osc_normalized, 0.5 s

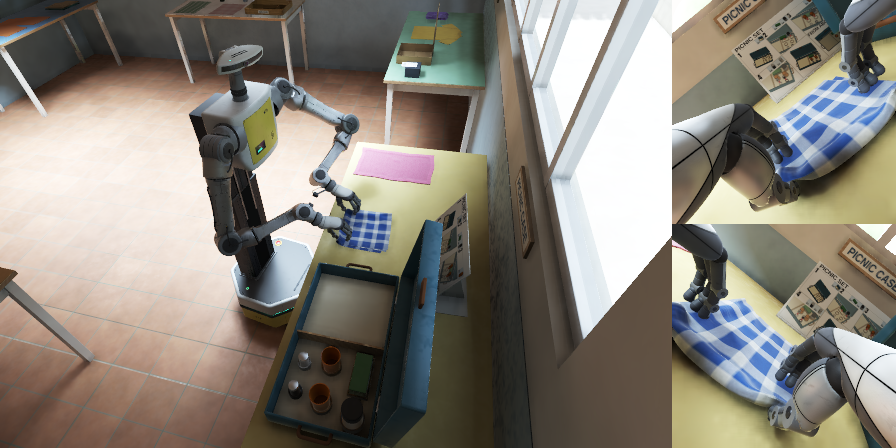R 519 -96 29, 29 10 -95, 91 27 30, 33, tips 15 26 134, 25 75 135, 6 75 135, -11 75 131. L 496 70 28, 31 0 -95, -95 1 -31, 32, tips 15 -27 134, 25 -75 135, 6 -75 136, -12 -76 131. Base. Camera 1010 -1189 1326, -30 63 -71, 92 38 -5

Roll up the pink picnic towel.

[-0.121, -0.017, 0.341, -0.098, 0.324, 0.002, -0.12, -0.016, -0.078, 0.000, -0.003, 0.087, 0.000, 0.000, 0.087, 0.000, 0.000, 0.088, 0.001, -0.126, -0.019, 0.343, 0.005, 0.341, 0.002, -0.08, -0.013, 0.076, 0.001, 0.000, -0.082, 0.000, 0.000, -0.084, 0.000, 0.000, -0.080, 0.000, 0.000, 0.000, 0.000]
